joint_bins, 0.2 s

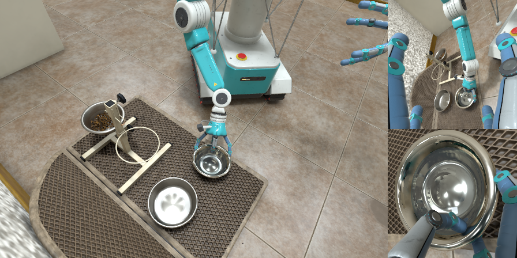R joints 37 6 -26 45 -45 -33 -93, 515 -213 54, 62 -16 -77, -74 20 -64, 6, tips 0 14 106, 62 0 124, 0 33 129, -64 0 124. L joints 57 35 -19 92 111 -90 22, 475 81 505, -43 -84 -33, -90 44 5, 126, tips 0 73 123, 73 0 123, 0 -73 123, -73 0 123. Torso joints 18. Camera 892 -387 753, -57 13 -81, 13 99 7

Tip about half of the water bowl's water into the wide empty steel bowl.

123 130 128 141 136 123 118 0 128 128 128 128 128 128 128 128 128 128 128 128 128 128 128 128 128 128 128 255 128 128 128 128 128 128 128 128 128 128 128 128 128
